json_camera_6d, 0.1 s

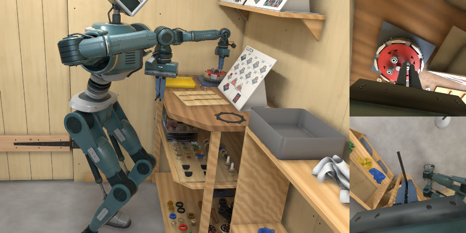R -53 -78 1228, -7 93 35, -98 -13 13, 4. L 288 -311 2144, -7 93 35, 30 35 -89, 8. Base. Camera 1388, 7 -93 -35
{"right": {"position": [-0.053, -0.078, 1.228], "rotation": [-0.169, 0.332, -0.928, -0.983, -0.128, 0.133], "gripper": 0.004}, "left": {"position": [0.288, -0.311, 2.144], "rotation": [0.952, -0.037, 0.302, 0.296, 0.354, -0.888], "gripper": 0.008}, "base": [0.000, 0.000, 0.000]}

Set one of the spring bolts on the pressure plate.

{"right": {"position": [-0.053, -0.078, 1.228], "rotation": [-0.169, 0.332, -0.928, -0.983, -0.129, 0.133], "gripper": 0.000}, "left": {"position": [0.288, -0.310, 2.144], "rotation": [0.952, -0.037, 0.302, 0.295, 0.354, -0.888], "gripper": 0.023}, "base": [0.000, 0.000, 0.000]}
